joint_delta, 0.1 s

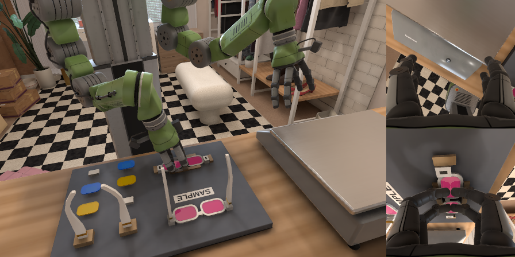R joints -15 -20 62 71 149 128 -10, 487 -25 25, 9 29 -95, -96 27 -1, 0, tips 18 -8 128, 18 8 128, -18 6 131, -18 -7 132. L joints 17 -16 81 65 127 139 -145, 548 334 169, 34 11 -93, 26 -97 -1, 126, tips 18 74 147, 18 -74 147, -18 -74 147, -18 74 147. Torso joints 673. Base. Camera 954 -217 469, -74 39 -55, 48 87 -4

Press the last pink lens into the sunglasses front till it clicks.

R503496497503509498498499t500501502i500500502m500497499r500502499 L499502501497498502499500 T499 B500500500
